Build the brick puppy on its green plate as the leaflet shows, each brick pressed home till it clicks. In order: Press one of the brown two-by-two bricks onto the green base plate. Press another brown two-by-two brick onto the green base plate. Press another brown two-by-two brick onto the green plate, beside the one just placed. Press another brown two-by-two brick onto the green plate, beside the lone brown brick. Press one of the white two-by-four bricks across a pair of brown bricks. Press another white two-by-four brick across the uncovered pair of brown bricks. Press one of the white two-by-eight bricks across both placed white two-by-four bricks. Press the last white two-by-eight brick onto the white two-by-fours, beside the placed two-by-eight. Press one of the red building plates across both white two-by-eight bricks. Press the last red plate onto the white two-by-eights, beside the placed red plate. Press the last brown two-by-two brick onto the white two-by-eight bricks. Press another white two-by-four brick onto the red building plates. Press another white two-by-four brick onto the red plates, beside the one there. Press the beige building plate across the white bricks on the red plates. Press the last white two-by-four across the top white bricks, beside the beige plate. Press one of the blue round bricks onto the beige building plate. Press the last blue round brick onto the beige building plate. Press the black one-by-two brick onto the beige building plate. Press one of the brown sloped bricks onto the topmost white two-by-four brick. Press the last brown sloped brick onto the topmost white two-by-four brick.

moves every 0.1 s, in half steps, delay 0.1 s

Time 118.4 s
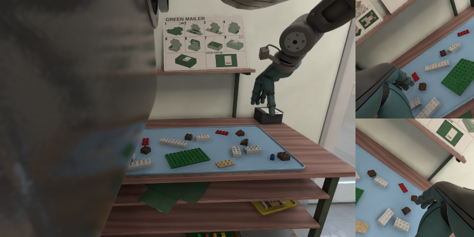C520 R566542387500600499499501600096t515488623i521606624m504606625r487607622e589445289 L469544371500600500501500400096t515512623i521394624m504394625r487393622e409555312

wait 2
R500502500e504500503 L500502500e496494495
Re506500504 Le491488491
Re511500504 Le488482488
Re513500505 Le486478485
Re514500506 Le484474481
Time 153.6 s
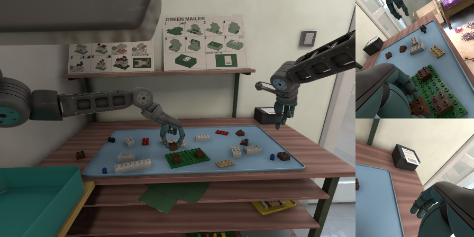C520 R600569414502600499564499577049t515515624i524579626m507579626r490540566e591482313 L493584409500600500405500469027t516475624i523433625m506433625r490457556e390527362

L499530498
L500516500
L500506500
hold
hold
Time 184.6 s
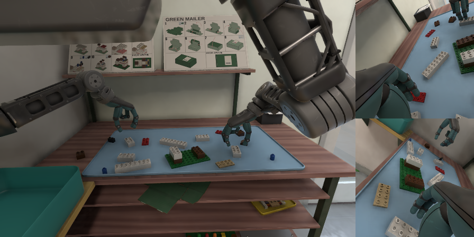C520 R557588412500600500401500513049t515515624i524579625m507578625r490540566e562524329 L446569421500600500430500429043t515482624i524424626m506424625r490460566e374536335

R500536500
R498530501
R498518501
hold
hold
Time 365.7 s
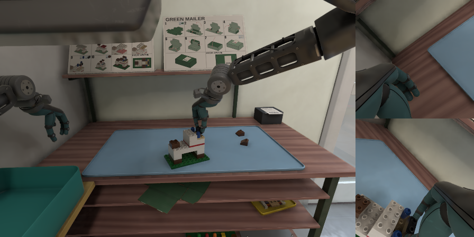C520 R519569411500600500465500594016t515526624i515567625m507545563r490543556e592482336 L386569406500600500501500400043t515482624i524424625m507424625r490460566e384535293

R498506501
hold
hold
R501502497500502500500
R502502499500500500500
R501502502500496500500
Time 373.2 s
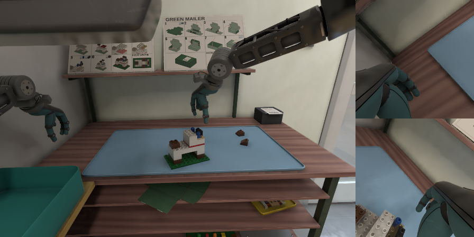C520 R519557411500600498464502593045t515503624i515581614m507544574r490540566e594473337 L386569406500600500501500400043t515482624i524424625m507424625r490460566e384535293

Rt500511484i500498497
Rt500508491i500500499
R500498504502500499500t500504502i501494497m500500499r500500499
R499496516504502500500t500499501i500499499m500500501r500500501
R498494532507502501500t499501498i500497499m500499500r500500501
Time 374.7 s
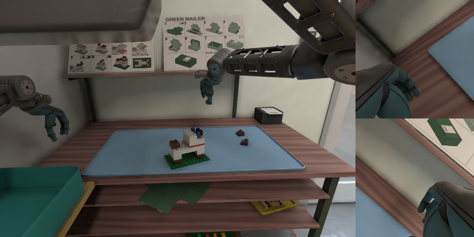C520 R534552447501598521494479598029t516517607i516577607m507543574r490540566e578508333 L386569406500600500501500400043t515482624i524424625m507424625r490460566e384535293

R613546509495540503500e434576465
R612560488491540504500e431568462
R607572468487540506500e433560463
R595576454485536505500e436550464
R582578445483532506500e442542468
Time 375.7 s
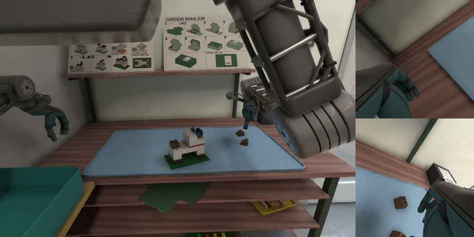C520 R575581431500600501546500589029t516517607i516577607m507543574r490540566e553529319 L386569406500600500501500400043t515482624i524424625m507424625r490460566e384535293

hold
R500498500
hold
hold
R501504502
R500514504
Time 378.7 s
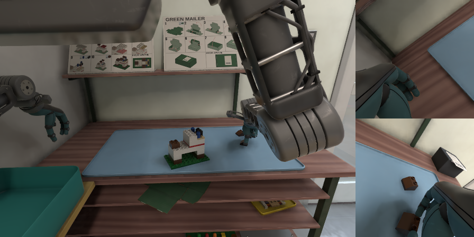C520 R576597431500600500548500588016t517524607i518567608m507543571r490540563e549532322 L386569406500600500501500400043t515482624i524424625m507424625r490460566e384535293

Rt500504498i501494497m500500497r500500497
Ri501493497m500500497r500500497
hold
Rt500505498i501492497m500500497r500501498
R500492500
R500478500m500500497r500501498
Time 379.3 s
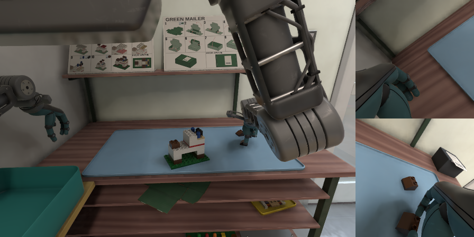C520 R576597431500600500548500588016t517525607i518567608m507544567r490541559e549532322 L386569406500600500501500400043t515482624i524424625m507424625r490460566e384535293

R496458500499502498500
R485442496499504498500
R465432492500510500500m500501498r500501499
R441434484500516500500
R422440478500522500500
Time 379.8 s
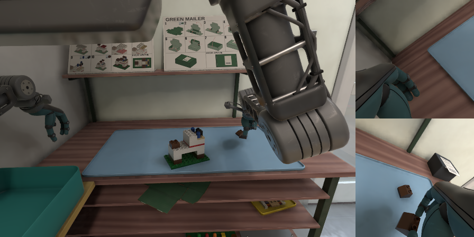C520 R571585430500600500552500585016t517525607i517567608m507544563r490542557e546533318 L386569406500600500501500400043t515482624i524424625m507424625r490460566e384535293

R412444474500526500500
R409448473500528500500
R408448476498526501500e457510494
R407450474498526501500e482504500
R409452473500526500500e501500506
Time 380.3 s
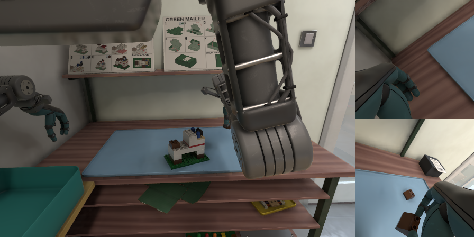C520 R551572424500600500568500573016t517525607i517567608m507545563r490542556e534536316 L386569406500600500501500400043t515482624i524424625m507424625r490460566e384535293

R406462472500528500500e486506511
R402472472498528501500e484506521
R397482472498530501500e483506528
R397492472498530501500e479506530
R405500473498528501500e459508525
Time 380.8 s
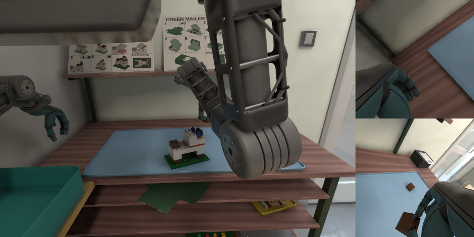C520 R527563418500600500584500554016t517525607i517567608m507545563r490542556e531537319 L386569406500600500501500400043t515482624i524424625m507424625r490460566e384535293

R415506477498524501500
R433508481500518500500
R451512486499514498500
R471514490498508501500
R485514496498504501500
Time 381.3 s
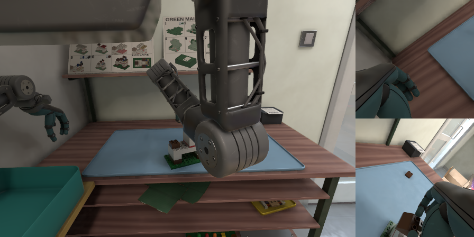C520 R507564412501600500593499536016t517525607i517567608m507545563r490542556e519539322 L386569406500600500501500400043t515482624i524424625m507424625r490460566e384534293

R497510499
hold
hold
R500500500
hold
hold
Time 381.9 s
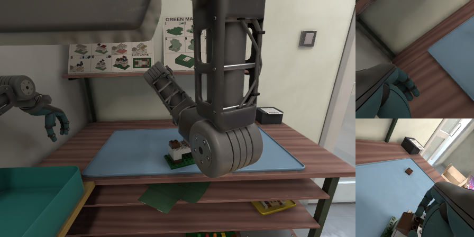C520 R506566412500600499594500535016t517525607i517567608m507545563r490542556e519539322 L386569406500600500501500400043t515482624i524424625m507424625r490460566e384534293

R504506500500498500500
R509510500503496501500
R509512500
R504510500500498500500
R501508502
R501506502
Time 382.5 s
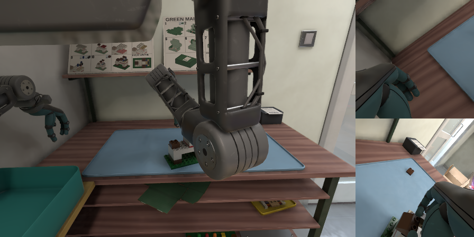C520 R508568412500600500593500537016t517525607i517567608m507545563r490542556e520539321 L386569406500600500501500400043t515482624i524424625m507424625r490460566e384534293

R503506501
hold
R503502501
hold
R500502500500502500500
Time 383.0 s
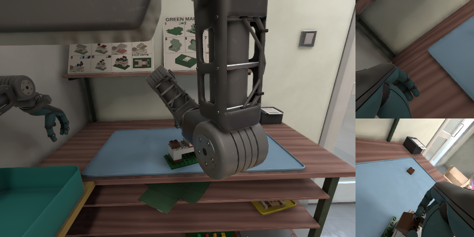C520 R508569412500600500593500537016t517525607i517567608m507545563r490542556e520539321 L386569406500600500501500400043t515482624i524424625m507424625r490460566e384534293

hold
R499500498500498500500
R501500497500494500500
R502500499500496500500
R500502500500502500500t499506496r500501499
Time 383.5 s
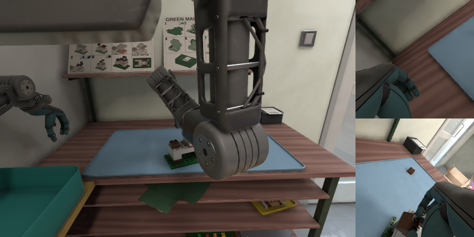C520 R508569412500600500592500539016t518525607i517567608m507545563r490542556e521539320 L386569406500600500501500400043t515482624i524424625m507424625r490460566e384534293

hold
hold
R500500500
hold
hold
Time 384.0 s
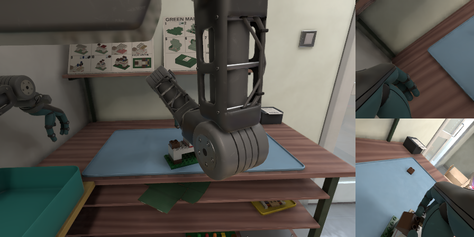C520 R508569412500600500593500537016t517525607i517567608m507545563r490543556e520539320 L386569406500600500501500400043t515482624i524424625m507424625r490460566e384534293

R502502499t499506497i502491496
R501506497
R500510496t499507497i501490496
R500510496
R500510496
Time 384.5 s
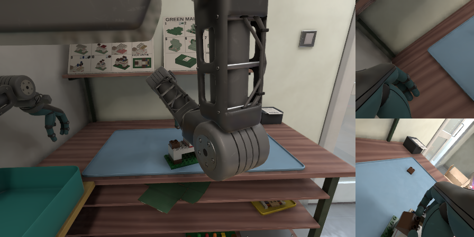C520 R508570412500600500593500537016t517525606i517567608m507545563r490543556e520539320 L386569406500600500501500400043t515482624i524424625m507424625r490460566e384534293

R501510493
hold
hold
R501512493
hold
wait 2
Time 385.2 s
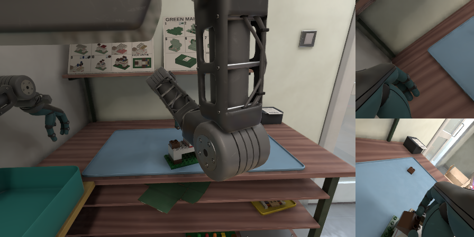C520 R508570412500600501593500538016t517525606i517567608m507545563r490543556e520539319 L386569406500600500501500400043t515482624i524424625m507424625r490460566e384534293

hold
R499504498t500503499i501495499
R498500501t501500500i500499500
R499498503t500498500i500502500
R500496504t499495501i499504500
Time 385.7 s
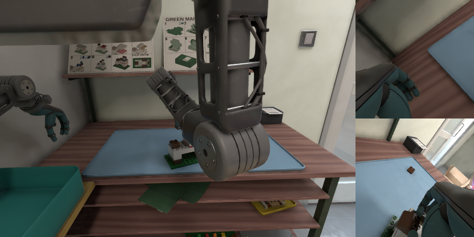C520 R508570412500600500593500537016t517525606i517568608m507545563r490543556e520539320 L386569406500600500501500400043t515482624i524424625m507424625r490460566e384534293

R499490503t498493500i499507499m500499503r500499502
R499482503t499496500m500499506r500499505
R500480500m500500506r500499505
R500482500m500500506r500499505
R500488500m500500505r500499505
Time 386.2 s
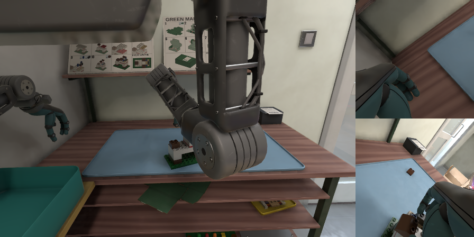C520 R508567412500600500593500538026t516519607i516575607m507544569r490542561e520539321 L386569406500600500501500400043t515482624i524424625m507424625r490460566e384534293

Ri500499500m500500504r500499504
Rr500499503
hold
hold
R502500499t501505500i501495501m500500501
hold
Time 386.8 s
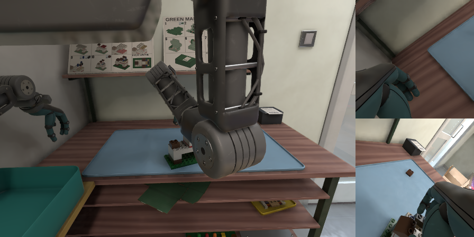C520 R508565412500600500593500537024t516520607i517573608m507544574r490540566e520539321 L386569406500600500501500400043t515482624i524424625m507424625r490460566e384534293

Ri501495500
Ri500494500
Rt500502500i500495500
Rt500503500i500495500
Rt501503500i501494500
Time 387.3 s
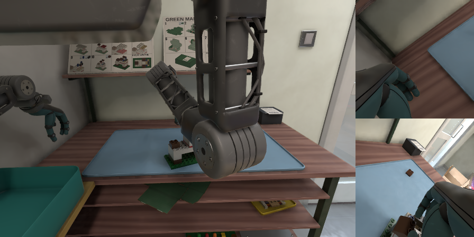C520 R508565412500600500593500537014t517525607i517564608m507544574r490540566e520539321 L386569406500600500501500400043t515482624i524424625m507424625r490460566e384534293

Rt501504500i501495500
Rt501504500i501494500
Rt500504500i501494500
Rt500504500i501494500
Rt500504499i501494499
